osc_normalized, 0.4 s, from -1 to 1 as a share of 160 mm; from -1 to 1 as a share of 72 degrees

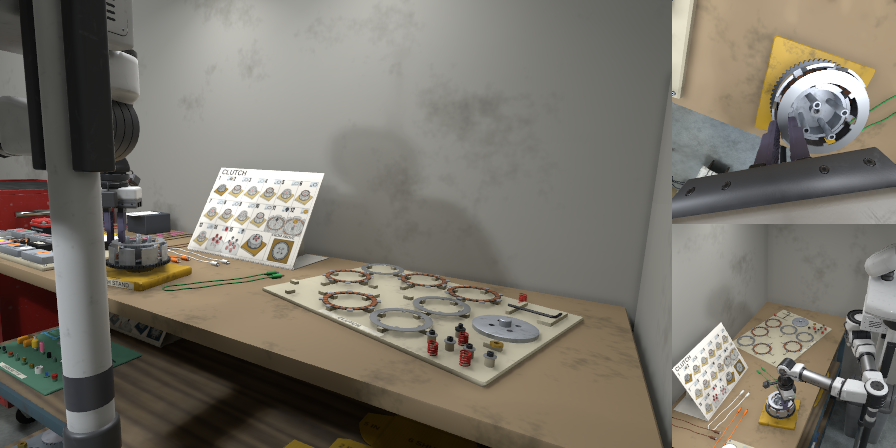R 508 303 101, 1 0 -100, 55 -83 1, 13. Base. Camera -174 -592 299, 90 42 -14, 43 -90 4

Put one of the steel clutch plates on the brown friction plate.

[0.000, 0.000, -0.016, -0.003, 0.000, 0.000, 0.48, 0.000, 0.000, 0.000]
